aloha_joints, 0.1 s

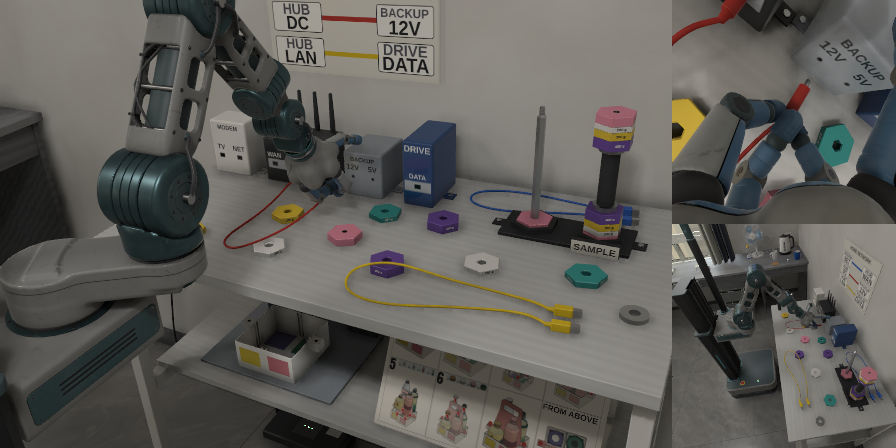R joints 54 -56 23 126 0 -7 97, 629 -125 849, 61 1 -79, -7 -99 -7, 0, tips 0 -10 157, 115 0 143, 0 8 156, 10 0 141. Torso joints 545. Base. Camera -444 -808 1442, 75 48 -47, 50 -86 -7
[0.951, -0.977, 0.402, 2.205, 0.008, -0.125, 1.692, 0.00, 0.000, -0.010, 0.157, 0.115, 0.000, 0.143, 0.000, 0.008, 0.156, 0.010, 0.000, 0.141, 0.545, 0.000, 0.000, 0.000]

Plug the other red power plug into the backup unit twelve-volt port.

[0.935, -0.954, 0.447, 2.161, -0.001, -0.134, 1.685, 0.00, 0.000, -0.002, 0.154, 0.118, 0.000, 0.142, 0.000, -0.010, 0.145, -0.004, 0.000, 0.152, 0.545, 0.000, 0.000, 0.000]
